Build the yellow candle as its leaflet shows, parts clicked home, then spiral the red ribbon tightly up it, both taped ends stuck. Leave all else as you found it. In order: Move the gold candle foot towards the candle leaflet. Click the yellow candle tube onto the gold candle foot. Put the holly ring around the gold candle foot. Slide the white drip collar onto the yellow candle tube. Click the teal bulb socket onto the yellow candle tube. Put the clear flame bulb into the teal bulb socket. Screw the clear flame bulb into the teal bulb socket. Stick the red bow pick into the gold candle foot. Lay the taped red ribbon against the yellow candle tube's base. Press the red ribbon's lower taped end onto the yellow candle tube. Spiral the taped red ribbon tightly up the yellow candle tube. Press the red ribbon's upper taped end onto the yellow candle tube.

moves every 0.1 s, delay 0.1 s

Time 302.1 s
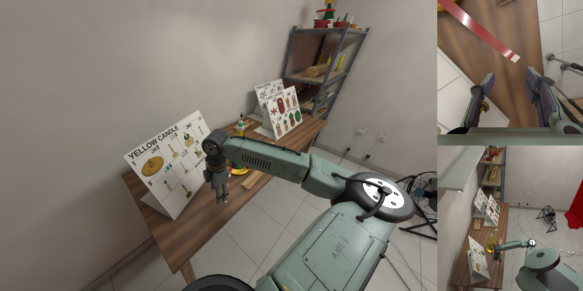C536 R498624340501600501527501404060e574564292

R500500500500553501500e499487497
R501500500500554501500
R500500500501553501500e497485497
R500500500501553501500
R500500500500554500500e497483497
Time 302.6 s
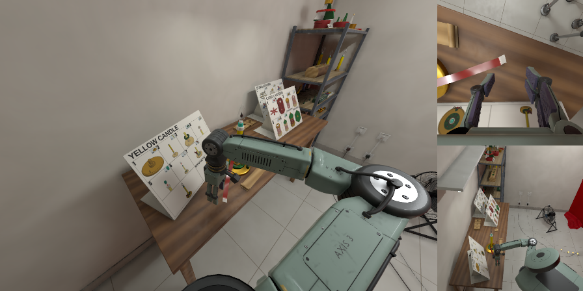C536 R498624341501600502434502425060e573557291

R500500500500555501500
R500499500500553501500
R500499500500552501500e501500499
R500500500500552501500
R500501500501555500500e501504501
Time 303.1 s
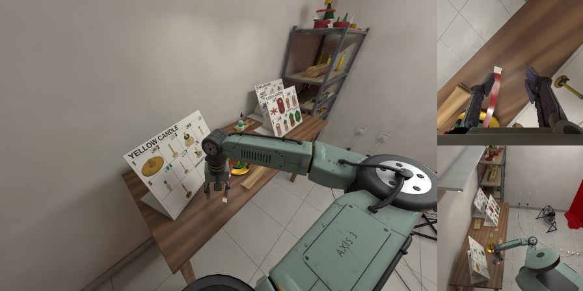C536 R498624341501600501401500516060e572553290

R500500500501554500500e501504501
R500500500500553501500
R500500500500554501500e500499500
R500500500501554501500e501503500
R500500500501554501500
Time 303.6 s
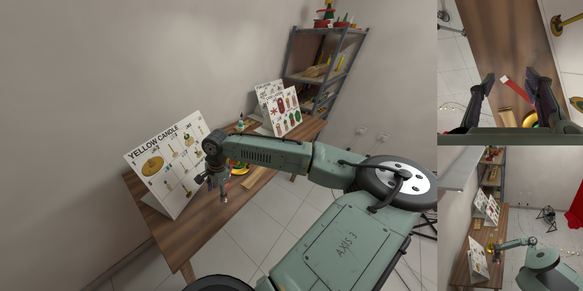C536 R498624341501600501461500592060e572554290

R500500500500552501500
R500500500500543500500e495485498
R500500500500531500500e489467494
R500500500500519500500e488466493
hold
